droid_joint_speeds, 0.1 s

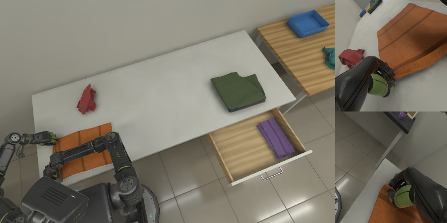R joints 66 -5 -89 90 67 -58 1, 303 219 814, -2 -3 -100, -5 100 -3, 0, tips 17 48 118, 21 63 124, 4 64 124, -12 62 122, -28 64 109. L joints 65 46 -72 70 112 -70 -74, 521 231 815, 0 -4 -100, -4 100 -4, 0, tips 18 -46 119, 21 -62 124, 4 -60 123, -12 -61 122, -28 -63 110. Torso joints 376. Base. Camera -85 -364 2066, 41 -13 -90, -33 -94 -2

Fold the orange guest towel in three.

[0.01, 0.02, -0.01, 0.03, -0.01, -0.02, 0.01, 1.00, 0.005, 0.035, -0.018, 0.000, -0.020, -0.009, 0.001, -0.016, -0.004, 0.000, 0.000, 0.000, 0.000, 0.000, 0.000, -0.01, -0.01, 0.00, 0.02, -0.01, 0.02, 0.03, 1.00, 0.004, -0.018, -0.011, 0.003, 0.017, -0.002, 0.000, 0.010, -0.002, 0.000, 0.011, 0.000, 0.000, 0.000, 0.000, 0.000, 0.000, 0.000, 0.00]
